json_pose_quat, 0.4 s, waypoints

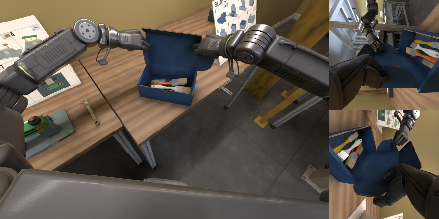R 593 -102 191, 69 -10 -71, 24 97 10, 52, tips 12 5 104, 20 69 105, 5 71 105, -8 34 55, -18 33 50. L 605 137 188, 67 -32 -67, 19 94 -27, 0, tips 11 -36 102, 15 -45 104, 6 -46 104, -8 -36 47, -18 -35 43. Base. Head 6 57. Camera 123 8 510, 53 5 -84, 10 -99 0
{"right": {"position": [0.593, -0.102, 0.191], "rotation": [0.379, 0.131, 0.916, -0.001], "gripper": 0.052, "thumb": [0.012, 0.005, 0.104], "index": [0.020, 0.069, 0.105], "middle": [0.005, 0.071, 0.105], "ring": [-0.008, 0.034, 0.055], "little": [-0.018, 0.033, 0.050]}, "left": {"position": [0.605, 0.137, 0.188], "rotation": [0.376, 0.035, 0.912, -0.162], "gripper": 0.000, "thumb": [0.011, -0.036, 0.102], "index": [0.015, -0.045, 0.104], "middle": [0.006, -0.046, 0.104], "ring": [-0.008, -0.036, 0.047], "little": [-0.018, -0.035, 0.043]}, "base": [0.000, 0.000, 0.000], "head": [0.101, 1.001]}

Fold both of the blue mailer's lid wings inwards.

{"right": {"position": [0.585, -0.100, 0.191], "rotation": [0.384, 0.193, 0.903, -0.008], "gripper": 0.024, "thumb": [0.013, 0.030, 0.101], "index": [0.019, 0.059, 0.104], "middle": [0.005, 0.060, 0.103], "ring": [-0.008, 0.034, 0.053], "little": [-0.017, 0.033, 0.048]}, "left": {"position": [0.605, 0.136, 0.188], "thumb": [0.015, -0.056, 0.092], "index": [0.016, -0.032, 0.097], "middle": [0.005, -0.035, 0.099], "ring": [-0.009, -0.035, 0.047], "little": [-0.018, -0.034, 0.043]}}
